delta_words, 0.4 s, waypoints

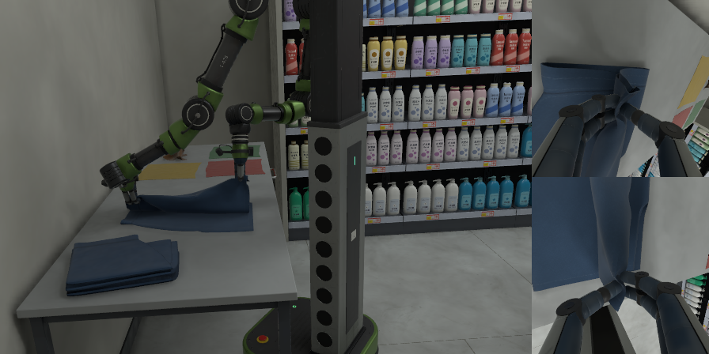R -114 505 1629, -7 93 37, -6 -37 93, 0, tips 0 -6 141, 12 8 144, -12 9 144. L -512 575 1653, 3 83 56, -9 -55 83, 0, tips 0 8 142, 12 -8 144, -12 -9 145. Base. Camera 1452, -1 30 95, 100 4 0

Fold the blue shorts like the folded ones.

R right 3 down 47 near 41 tipaway 3t500516491i500484492m500484492 L right 1 down 15 near 13 tipnear 2 ccw 1 tipleft 2t500481489i500517492m500518492 B500500500
